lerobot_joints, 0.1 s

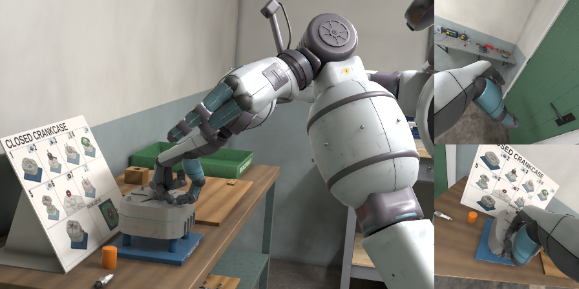R joints 117 16 -95 109 53 -96 105, 673 125 982, 0 0 -100, 98 -22 0, 0, tips 24 45 133, 28 69 135, 9 56 78. L joints 36 56 33 139 25 -115 108, 532 589 1232, 79 5 -61, 9 -100 4, 68, tips 21 2 153, 21 -118 155, 9 -54 93. Torso joints 441. Base. Camera 272 1553 1380, 21 -96 -17, -97 -23 7
{"right_j1.pos": 116.8, "right_j2.pos": 16.4, "right_j3.pos": -94.5, "right_j4.pos": 109.0, "right_j5.pos": 52.7, "right_j6.pos": -95.6, "right_j7.pos": 105.1, "right_grip.pos": 0, "right_thumb_x.pos": 23.7, "right_thumb_y.pos": 44.8, "right_thumb_z.pos": 132.7, "right_index_x.pos": 28.0, "right_index_y.pos": 68.9, "right_index_z.pos": 134.9, "right_middle_x.pos": 8.6, "right_middle_y.pos": 56.2, "right_middle_z.pos": 78.3, "left_j1.pos": 36.3, "left_j2.pos": 55.8, "left_j3.pos": 33.2, "left_j4.pos": 138.7, "left_j5.pos": 24.9, "left_j6.pos": -115.1, "left_j7.pos": 108.3, "left_grip.pos": 57, "left_thumb_x.pos": 21.2, "left_thumb_y.pos": 2.5, "left_thumb_z.pos": 153.4, "left_index_x.pos": 21.1, "left_index_y.pos": -118.2, "left_index_z.pos": 154.5, "left_middle_x.pos": 8.8, "left_middle_y.pos": -53.9, "left_middle_z.pos": 92.9, "t1.pos": 440.7, "forward.pos": 0.0, "left.pos": 0.0, "turn_left.pos": 0.0}

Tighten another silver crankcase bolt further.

{"right_j1.pos": 116.8, "right_j2.pos": 16.5, "right_j3.pos": -94.5, "right_j4.pos": 109.1, "right_j5.pos": 52.8, "right_j6.pos": -95.7, "right_j7.pos": 105.1, "right_grip.pos": 0, "right_thumb_x.pos": 29.8, "right_thumb_y.pos": 61.5, "right_thumb_z.pos": 124.0, "right_index_x.pos": 30.5, "right_index_y.pos": 54.3, "right_index_z.pos": 125.7, "right_middle_x.pos": 8.6, "right_middle_y.pos": 56.2, "right_middle_z.pos": 78.2, "left_j1.pos": 36.3, "left_j2.pos": 55.8, "left_j3.pos": 33.3, "left_j4.pos": 138.7, "left_j5.pos": 24.9, "left_j6.pos": -115.0, "left_j7.pos": 108.3, "left_grip.pos": 57, "left_thumb_x.pos": 21.2, "left_thumb_y.pos": 1.5, "left_thumb_z.pos": 153.4, "left_index_x.pos": 21.2, "left_index_y.pos": -117.8, "left_index_z.pos": 154.2, "left_middle_x.pos": 8.8, "left_middle_y.pos": -53.9, "left_middle_z.pos": 93.0, "t1.pos": 440.7, "forward.pos": 0.0, "left.pos": -0.1, "turn_left.pos": 0.0}
